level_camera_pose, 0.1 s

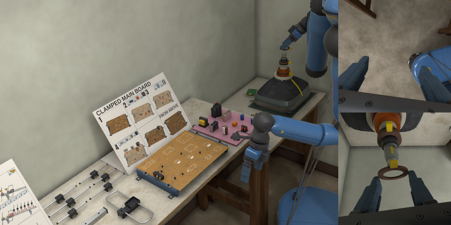R 544 820 1966, -59 75 30, -46 0 -89, 51. L 194 948 1083, -20 98 -1, 63 14 76, 94. Base. Camera 1174, -6 51 86, 99 12 0
R636705741441575530454500411051 L548737521480598499563514576094 B500500500

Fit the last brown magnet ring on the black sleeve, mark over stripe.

R636707741441575530454500411042
